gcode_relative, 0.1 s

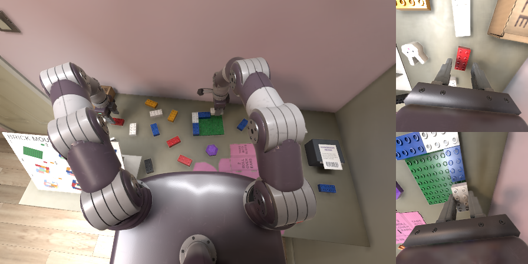R 532 -98 57, 0 0 -100, 100 5 0, 30. L 493 422 57, 0 0 -100, 99 -13 1, 46. Base. Head 0 63. Camera 7 2 847, 45 0 -89, 0 -100 0

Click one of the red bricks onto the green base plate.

T1 G91 G1 X-0.5 Y0.0 Z-1.9 A0.0 B0.0 C0.0 S20.3
T2 G91 G1 X-0.5 Y0.0 Z-1.7
